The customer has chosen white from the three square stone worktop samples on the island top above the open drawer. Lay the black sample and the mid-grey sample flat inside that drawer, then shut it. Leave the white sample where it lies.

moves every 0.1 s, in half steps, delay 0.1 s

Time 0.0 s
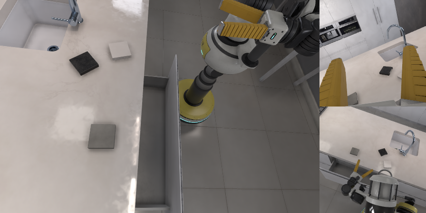C564 R551567350404507527527514595111e627512426

hold
R500504500
R500512500e500512500
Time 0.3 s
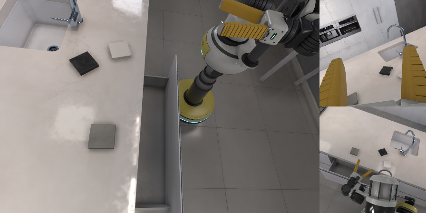C564 R551568350404507527527514595111e627512426

R500522500e500524502
R500532500e500536502
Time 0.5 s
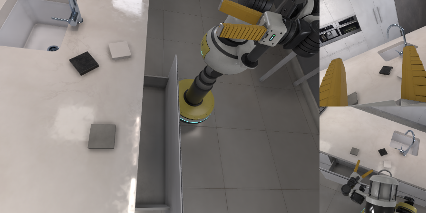C564 R551569350404507527527514595111e627513425

R500542500e500540500
R500552500e498542494
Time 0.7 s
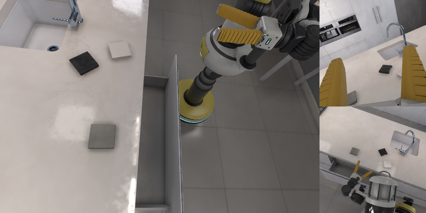C564 R551575350404507527527514595111e627518425

R500550500e498542494
R500546500e500542498
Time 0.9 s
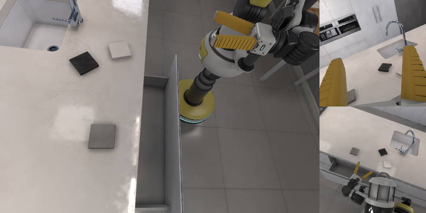C564 R551580350404507527527514595111e627523425

R500542500e500542502
R500542500e500542502
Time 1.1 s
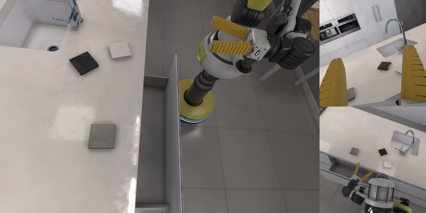C564 R551584350404507527527514595111e627525424

R500542500e500542500
R500540500e500542502
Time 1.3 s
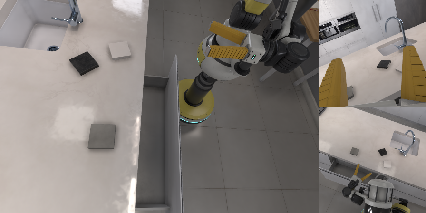C564 R551589350404507527527514595111e627532424

R500542500e500542502
R500540500e500542502
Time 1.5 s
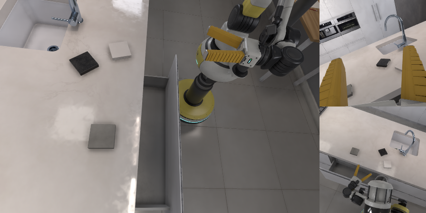C564 R551593350404507527527514595111e627536424

R500542500e500544502
R500542500e500542502
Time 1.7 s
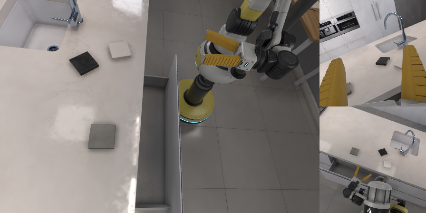C564 R551598350404507527527514595111e627541425

R500542500e500542500
R500542500e500542502
